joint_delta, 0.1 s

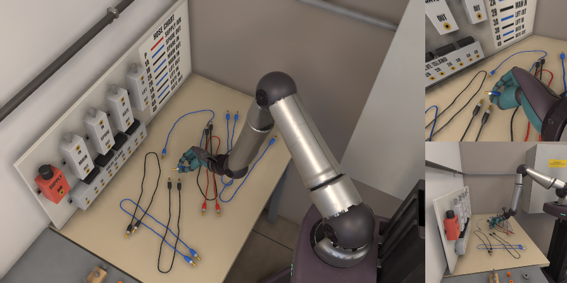R joints 44 65 12 106 -14 -45 51, 565 -239 42, 66 32 -68, 43 -90 -1, 1, tips 17 36 124, 16 59 125, 7 45 63, -11 43 57, -22 42 51. Torso joints 792. Base. Camera 245 507 1280, 16 -57 -80, -96 -27 0

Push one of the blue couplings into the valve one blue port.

R415500496503742455455499t502514495i502485495m500500500r500500500l500500499 B500500500
